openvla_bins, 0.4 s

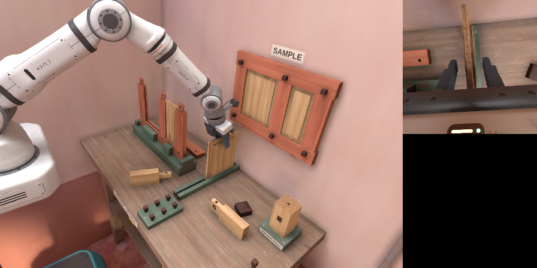R 82 30 1008, 22 67 71, 62 46 -63, 42. Base. Camera 1503, 5 -85 -52

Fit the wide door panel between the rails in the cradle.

128 128 128 128 128 128 4 128 128 128
